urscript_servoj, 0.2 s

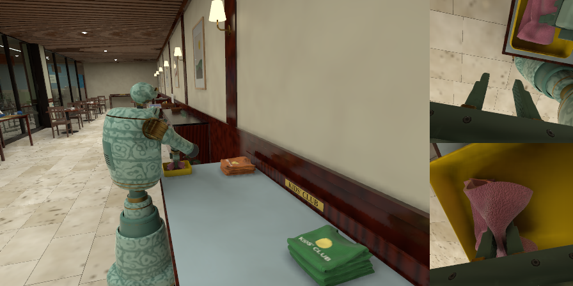R joints 62 -7 -87 83 74 -89 137, 376 176 46, 12 30 -95, -34 -88 -32, 14. L joints 98 87 -81 143 137 -117 72, 298 330 251, 1 0 -100, -40 -92 0, 39. Torso joints 324. Base. Camera -468 -1514 659, 57 79 -23, 81 -59 -3
servoj([1.0907, -0.1284, -1.5197, 1.4420, 1.2939, -1.5570, 2.3856]) # right
rq_move(222) # right
servoj([1.7076, 1.5179, -1.4129, 2.4892, 2.3843, -2.0449, 1.2508]) # left
rq_move(164) # left
set_torso([0.324])
set_base([0.000, 0.000, 0.0000])

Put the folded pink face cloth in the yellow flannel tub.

servoj([1.0863, -0.1397, -1.5340, 1.4043, 1.3273, -1.5878, 2.3821]) # right
rq_move(235) # right
set_base([0.000, 0.000, 0.0005])
